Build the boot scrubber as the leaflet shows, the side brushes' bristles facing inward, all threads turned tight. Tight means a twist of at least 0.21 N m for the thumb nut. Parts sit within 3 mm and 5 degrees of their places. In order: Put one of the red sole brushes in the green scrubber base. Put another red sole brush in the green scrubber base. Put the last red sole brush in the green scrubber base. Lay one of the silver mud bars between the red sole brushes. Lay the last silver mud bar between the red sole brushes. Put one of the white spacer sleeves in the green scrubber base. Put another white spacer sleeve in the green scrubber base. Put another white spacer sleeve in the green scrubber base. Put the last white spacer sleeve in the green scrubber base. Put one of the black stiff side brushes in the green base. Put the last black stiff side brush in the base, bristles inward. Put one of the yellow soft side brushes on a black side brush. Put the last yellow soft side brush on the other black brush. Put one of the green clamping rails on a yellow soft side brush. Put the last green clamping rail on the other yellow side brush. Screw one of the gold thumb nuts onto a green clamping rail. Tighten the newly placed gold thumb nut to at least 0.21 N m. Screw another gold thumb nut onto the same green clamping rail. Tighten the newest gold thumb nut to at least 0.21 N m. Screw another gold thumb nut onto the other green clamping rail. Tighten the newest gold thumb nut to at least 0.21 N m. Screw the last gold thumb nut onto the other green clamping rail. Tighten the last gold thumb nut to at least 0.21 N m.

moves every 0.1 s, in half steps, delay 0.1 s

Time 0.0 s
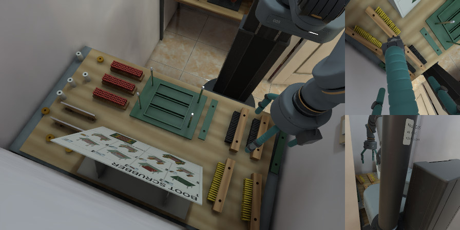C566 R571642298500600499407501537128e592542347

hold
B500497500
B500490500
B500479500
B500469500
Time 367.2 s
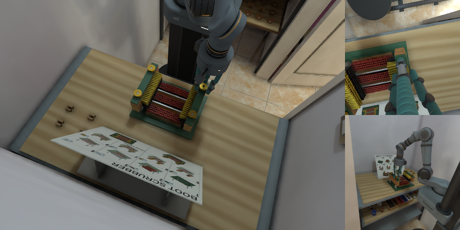C566 R536670354500600500597500524035e533564403

R499500502501396498500
R499500502501394498500
R500500500501394498500
R500500500501394498500
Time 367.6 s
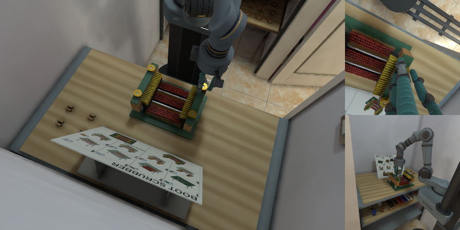C566 R536670354499600500552500585035e529564403

R500500500501394498500
R500500500501394498500
R500500500501394498500
R500500500501396498500
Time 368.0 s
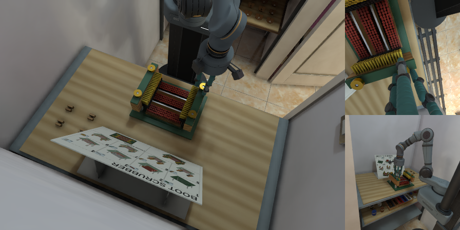C566 R536670354500600500474500597035e526564403

R500500500501394498500
R500500500501394498500
R500500500501396498500
R500500500500394500500
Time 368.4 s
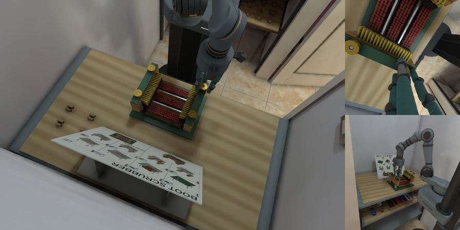C566 R536670354500600500412500548035e523565402

R498500499500394500500
R500500500501394498500
R500500500501394498500
R501500498501394498500
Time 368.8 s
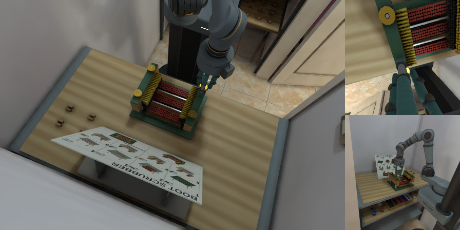C566 R536670354500600500405500469035e520565402

R500500500501394498500
R500500500503394499500
R500500500500394500500
R500500500500394500500
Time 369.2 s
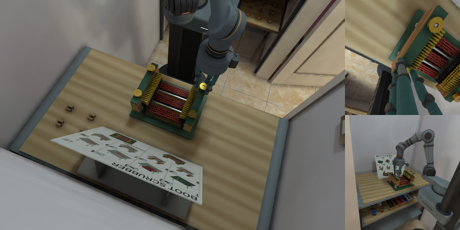C566 R536670354500600500457500410035e518566402

R500500500501394498500
R500500500501394498500
R498502499500394500500
R500500500500396500500
